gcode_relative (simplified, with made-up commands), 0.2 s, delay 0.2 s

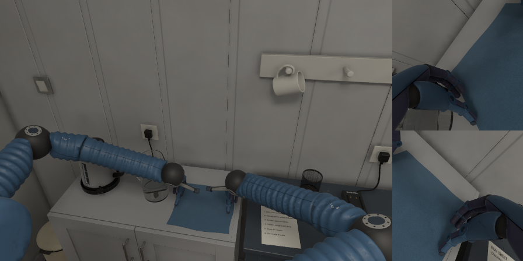R 738 -326 30, -5 8 -100, 100 3 -5, 44, tips 15 12 144, 23 71 142, 6 71 142, -10 72 138. L 735 -107 30, -5 15 -99, -100 -3 5, 44, tips 15 -12 144, 23 -71 142, 6 -71 142, -10 -72 137. Camera -113 -409 949, 82 20 -54, 22 -98 -3

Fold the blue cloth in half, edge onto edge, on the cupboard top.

T1 G91 G1 X-1.0 Y0.5 Z-3.1 A0.0 B0.0 C0.0 S44.2
T2 G91 G1 X-0.4 Y0.0 Z-3.5 A0.0 B0.0 C0.0 S43.9
